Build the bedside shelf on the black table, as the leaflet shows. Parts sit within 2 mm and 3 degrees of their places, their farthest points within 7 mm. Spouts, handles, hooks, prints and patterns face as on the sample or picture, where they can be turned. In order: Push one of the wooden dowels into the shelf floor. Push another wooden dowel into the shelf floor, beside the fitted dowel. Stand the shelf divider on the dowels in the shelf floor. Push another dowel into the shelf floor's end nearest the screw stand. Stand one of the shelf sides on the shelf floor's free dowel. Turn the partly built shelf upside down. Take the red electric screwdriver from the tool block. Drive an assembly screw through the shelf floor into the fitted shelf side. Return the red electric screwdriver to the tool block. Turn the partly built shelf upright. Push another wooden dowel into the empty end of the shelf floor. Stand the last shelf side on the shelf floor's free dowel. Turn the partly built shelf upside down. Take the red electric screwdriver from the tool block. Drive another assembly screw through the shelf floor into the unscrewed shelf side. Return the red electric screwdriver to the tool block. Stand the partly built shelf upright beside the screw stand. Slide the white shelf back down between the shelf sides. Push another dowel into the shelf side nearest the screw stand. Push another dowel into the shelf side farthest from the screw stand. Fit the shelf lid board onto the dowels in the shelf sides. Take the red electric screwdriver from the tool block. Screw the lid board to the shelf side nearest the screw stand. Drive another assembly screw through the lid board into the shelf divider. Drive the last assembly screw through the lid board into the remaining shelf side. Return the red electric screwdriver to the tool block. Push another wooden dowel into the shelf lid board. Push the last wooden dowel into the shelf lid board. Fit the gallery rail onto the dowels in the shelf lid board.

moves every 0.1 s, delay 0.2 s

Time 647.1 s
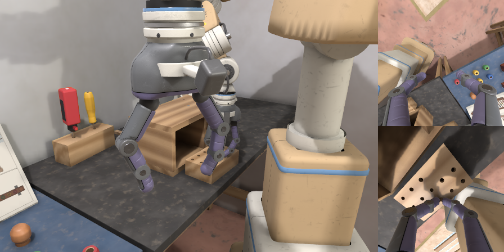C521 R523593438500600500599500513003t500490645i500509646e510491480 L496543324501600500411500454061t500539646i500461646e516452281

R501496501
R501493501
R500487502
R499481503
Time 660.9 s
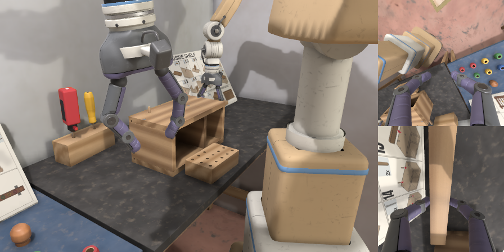C521 R522587545499600500583501444034t500472646i500522646e553470545 L484540350514598510417517447032t500525645i500477645e500449301

R498442492499499500500 L475492553506494491500
R496446484498496502500 L475492551506495492500
R492454475497493504500 L476493548506495493500
R487464463495490507500 L480495540505495494500
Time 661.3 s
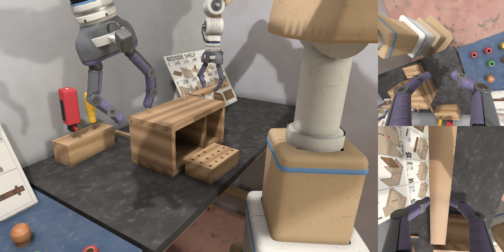C521 R521565542498600499584501446034t500472646i500522646e565460549 L473537373527594520425533443041t500529646i500472646e491451323

R484473453494488508500 L485496529504496496500
R482479446493487510500 L492498517
R480483444493486511500 L497500506501499500500
R481484443494486511500 L501501501
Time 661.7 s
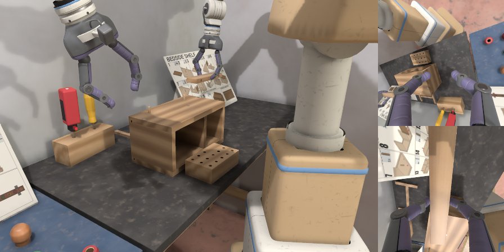C521 R514553524487599490591509460034t500472646i500522646e567458550 L466535388532591526431542441041t500529646i500471646e490453342

R481484444494486512500 L502502500
R480484444494486513500 L503502500
R480484443495486513500 L503502499
R481485443496486513500e469501493 L503501499
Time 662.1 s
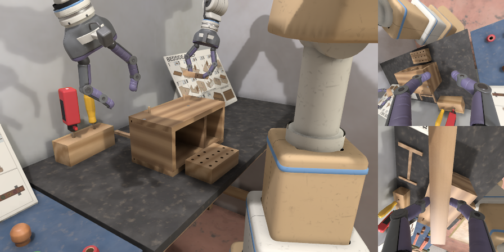C521 R505547500473594478595522478034t500472646i500522646e561459549 L466537389532591527431542441041t500529646i500471646e490454344

R480486443496486514500e467503490 L503502499
R480487444497487515500e466506488 L503502499
R481490443497487515500e464510484 L503501500
R480493443497488516500e465515483 L503501500
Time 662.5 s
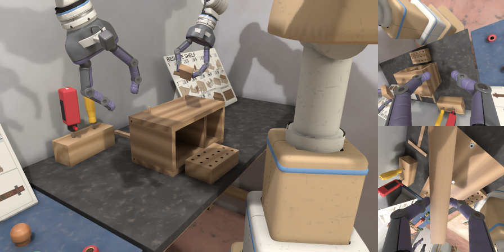C521 R496542476461586468592540496034t500472646i500522646e547460545 L466538389532591527431542441041t500529646i500471646e490455343

R480497442498488516500e464522478 L504502499
R480500443499489516500e467528475 L504502499
R480502442499489517500e471532472 L504502499
R480505443499489518500e476536469 L504501500
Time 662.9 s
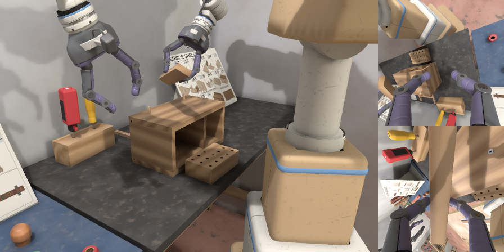C521 R487541453450575458580559510034t500472646i500522646e532468536 L467539389532591527431542441041t500529646i500471646e490455343

R480509444499490518500e481540466 L504501500
R480514446500491518500e485542462 L503501499
R480517446501491518500 L503502499
R481519447501492518500 L504502499
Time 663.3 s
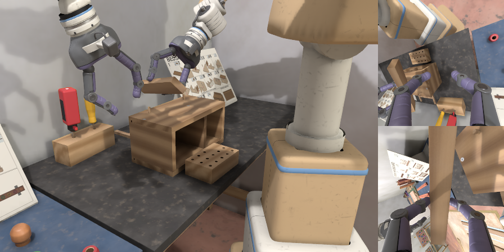C521 R478544429440561449561577520034t500472646i500522646e523484521 L467540390532591527431542441041t500529646i500471646e490456343

R482519449501493518500 L504501500
R485517458501495515500 L503501500
R488513467501496512500 L503501500
R492508479500497508500
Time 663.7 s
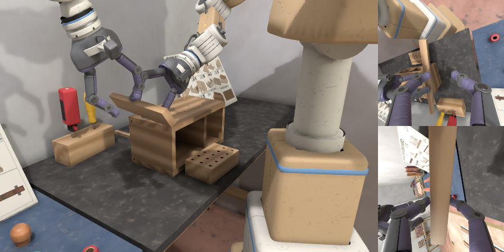C521 R471552408433547443540588526034t500472646i500522646e520498502 L468541390532591527431542441041t500529646i500471646e490457343

R496504489500498505500
R499502496
hold
hold
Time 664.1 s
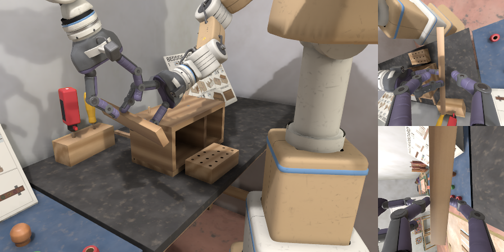C521 R468554401431542441532591528034t500472646i500522646e520501495 L468542390532591527431542441041t500529646i500471646e490457343

hold
hold
hold
R502499501 L504499498
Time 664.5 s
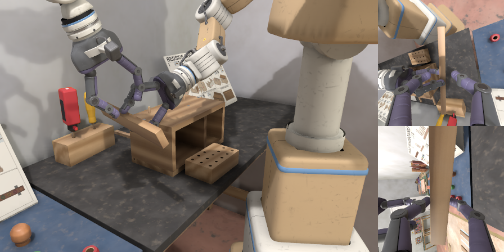C521 R468555401431542441532591528034t500472646i500522646e520501495 L468542390532591527431542441041t500529646i500471646e490457343

hold
hold
L503498499
hold
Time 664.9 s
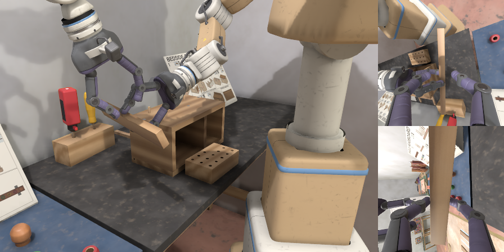C521 R468555401431542441532591528034t500472646i500522646e520502495 L468542389532591527431542441041t500529646i500471646e490457343

hold
L503501501
L504505501501500499500
L506510503
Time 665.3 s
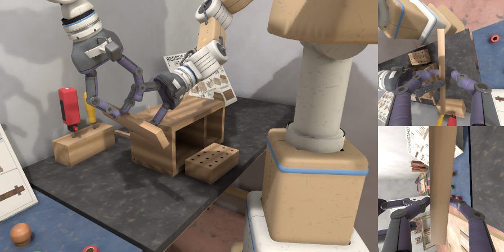C521 R468555401431542441532591528034t500472646i500522646e520501495 L468542389532591527431542441041t500529646i500471646e490457342

L507516504501501499500
L508519505501501499500
L509519505t500498500i500501500
L508515505t500495500i500505500
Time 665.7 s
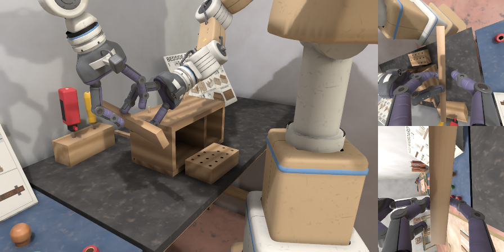C521 R468555401431542441532591528034t500472646i500522646e520501495 L470549391534590528431544442041t500529646i500471646e491462345

L507510503500500500500t500494500
L505504501t500495500
L503501500t500495500i500505500
Lt500495500
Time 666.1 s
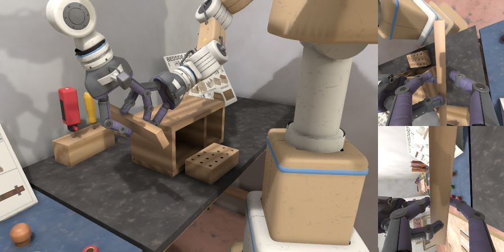C521 R468555401431542441532591528034t500472646i500522646e520501495 L472554393535590528431545443031t500524646i500476646e491466346

Lt500495500i500504500
Lt500495500i500505500
Lt500495500
Lt500495500i500504500
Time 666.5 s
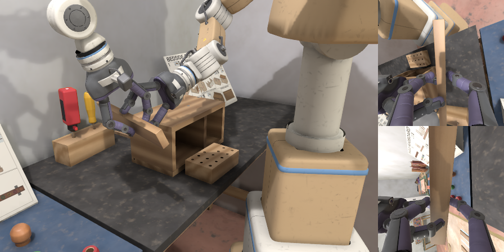C521 R468555401431542441532591528034t500472646i500522646e520501495 L472554393535590528431545443019t500517646i500481646e491466346

Lt500494500i500505500
Lt500494500
Lt500493497i500510497
R501498500 Lt500478488i500531483
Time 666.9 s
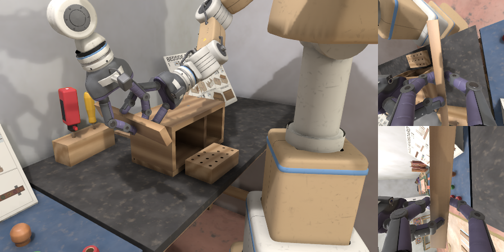C521 R468555401431542441532591528034t500472646i500522646e520501495 L472554393534590528431545443012t500513647i500483647e491466346

Lt500466476i500547464
Rt500508498i500488496 Lt500463473i500551458
R502499501t500501500i500500501 Lt500463473
R502498501t500498500i500502500 Lt500464474
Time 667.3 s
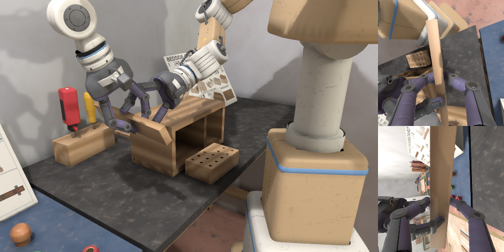C521 R468554401431542441532591527034t500472646i500522646e520501495 L472554393534590528431545442008t500510645i500485646e491466346

R502498501t500496500i500504500
R503498502t500489500i500513499
R506496504t500489500i500516499
R511493508t500494500i500512499
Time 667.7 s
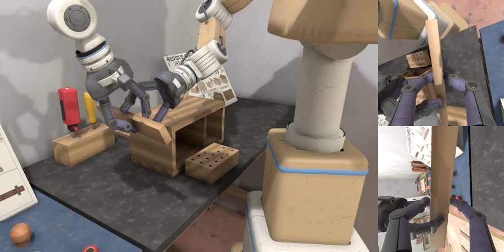C521 R469554402431542441532591528045t500467646i500528647e520501496 L472554393535590528431545443008t500510645i500485646e491466346

R517489513t500499500i500505500
R521487516e503494518
R521487517t500501500i500499500
R519488515i500499500
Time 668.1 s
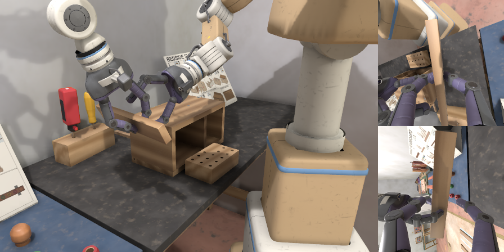C521 R475551407431542441532591528062t500461646i500539646e522500502 L472554393535590528431545443008t500510645i500485646e491466346

R513491510
R508495506
hold
hold
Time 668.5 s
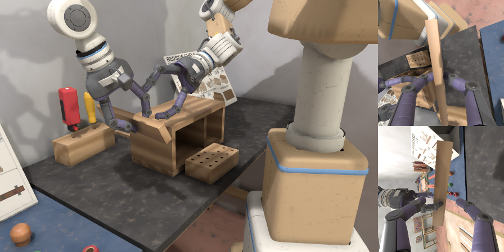C521 R480547412431542441532591528061t500461646i500538646e524499507 L472554393535590528431545442008t500510645i500485646e491466347

hold
hold
R502498499
hold
hold
R501499499
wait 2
R505498502503500497500t500506500i500494500 L501497498500503502500
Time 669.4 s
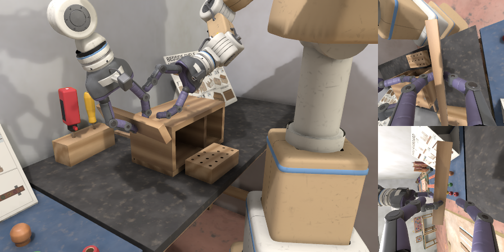C521 R480547412431542441532591528061t500461646i500538646e524499507 L472554393535590528431545442008t500510645i500485646e491466347

R509498504506500493500t500512500i500488500 L499496496500508505500
R512497507510499488500t500512500i500488500 L497495493500513508500
R515497509512499485500t500512500i500488500e476462505 L496495492500516510500
R517497510513499484500t500511500i500488500e470454497 L496494492499517511500
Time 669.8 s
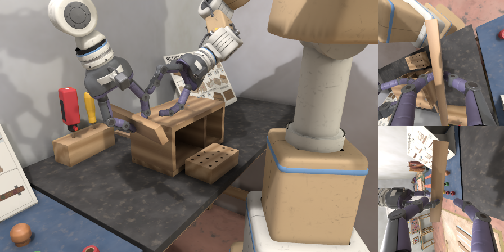C521 R483547414436553444540585534042t500471646i500530647e521495509 L471553391532592524423540450008t500510645i500485646e491464346

R516498511513500485500t500504499i500494499e470455486 L496494491499516511500
R514498513514500485500t500503500i500497500e471457475 L496494491499516510500
R513498513514500485500t500503499i500496499e473458468 L496495492499516509500
R514498515516500483500t500501501i500499501 L495494492498518510500
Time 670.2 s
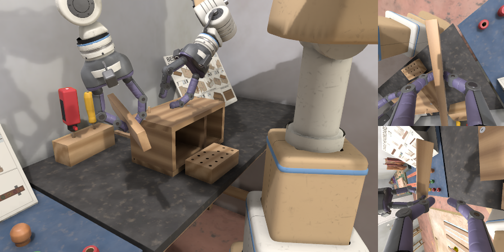C521 R490547419452576456557565550024t500480646i500520646e510478505 L468552388521596516407525473008t500510645i500485646e490459343

R519498518521500477500t500503499i500494498 L493493489496523513500
R523498521525500473500t500500501i500499501e485458457 L493493489496525513500
R524497521525501473500e490465461 L494494490496522511500
R521497517521501477500e494473467 L497495493497515508500
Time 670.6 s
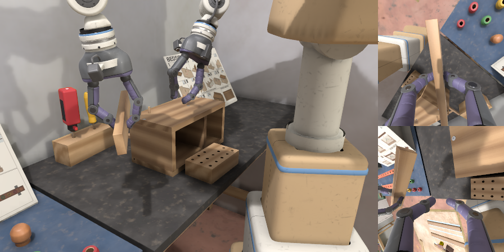C521 R498547427479596481572529564018t500482646i500517646e502461490 L464550383508599506400508504008t500510645i500485646e490453343

R516498512515500483500i500501500e497480474 L499497496498508504500t500465475i500551458e500497501
R510498507510500489500 L500498499500503502500e501497503
R505498503 L501498500500501501500
R503498501501500498500
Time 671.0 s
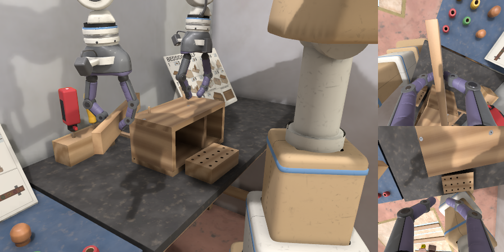C521 R504547432499600499575502566020t500481646i500518647e501453479 L463550382503600503401502514008t500510645i500485646e490450343

hold
hold
hold
hold
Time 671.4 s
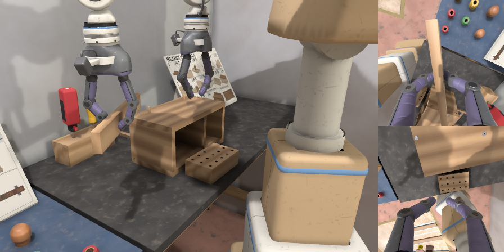C521 R504547432501600500575500566020t500481646i500518647e501453479 L463549382503600503401502514008t500510645i500485646e490449343

R501500501 L501498500
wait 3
B500499498
B500495490
B500488476
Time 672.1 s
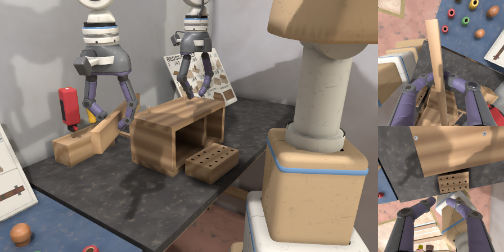C521 R504547432501600500575500566020t500481646i500518647e501453479 L463549382503600503401502514008t500510645i500485646e490449343

B499481461
B498475447
B498471437
B498466429
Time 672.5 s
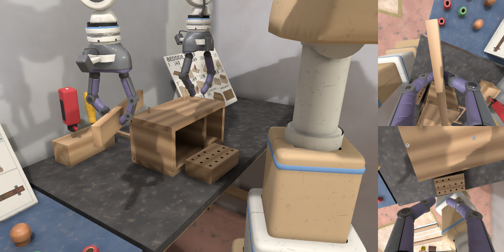C521 R508547446501600500582500558020t500481646i500518647e510453494 L462549400503600503403502525008t500510645i500485646e485449360

B497465426
B497464424
L502498499 B497465426
B498468433
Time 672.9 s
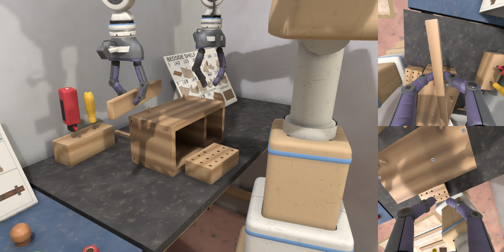C521 R519547470501600500591500542020t500481646i500518647e532453519 L465549434503600502409502542008t500510645i500485646e480449393

B498472441
B498478453
B499484466
B500492482
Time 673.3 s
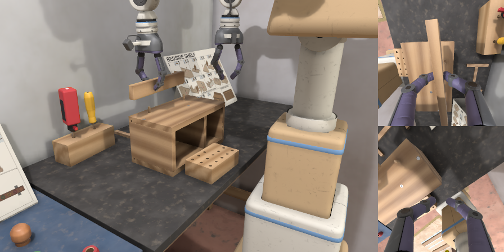C521 R534547492500600499597500524020t500481646i500518647e555453536 L475549467503600501419502558008t500510645i500485646e481449422

hold
hold
hold
hold
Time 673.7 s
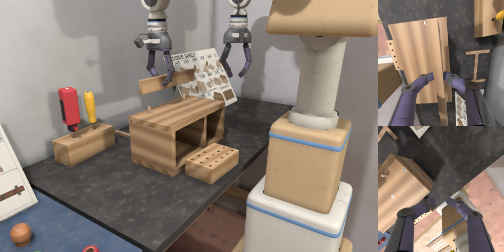C521 R538547497500600499598500519020t500481646i500518647e559453539 L477549474504600501422502562008t500510645i500485646e482449426

hold
L501503499
L500507497
L500510496500499500500
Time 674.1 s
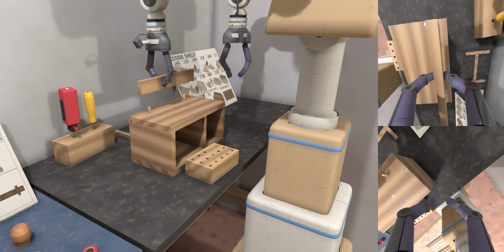C521 R539547497500600499598500520020t500481646i500518647e559453539 L477550474504600501422502562008t500510645i500485646e482450427

L500510497
L501508498t500465476i500551457
L501504498
hold
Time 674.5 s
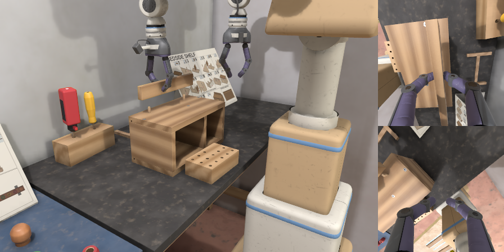C521 R538547497500600499598500520020t500481646i500518647e559453539 L477554473504600501421502561008t500510645i500485646e482453427

L501499499
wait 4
L502498500
hold
hold
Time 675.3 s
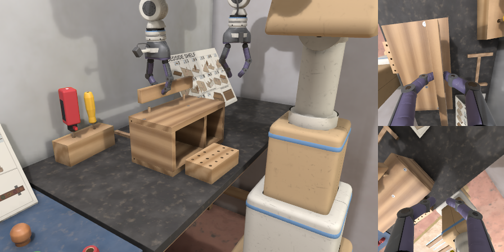C521 R538547497500600499598500520020t500481646i500518647e559453539 L477555473504600501421502561008t500510645i500485646e482453427

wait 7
L501500499
L501503499501499501500
L501505499
L501505498501500501500
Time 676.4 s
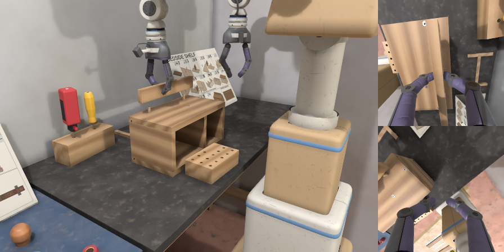C521 R538547497500600499598500520020t500481646i500518647e559453539 L477556473503600501421502561008t500510645i500485646e482454427

L500505498501500501500
L500505498e499511499
L500505499
L501504499501500500500
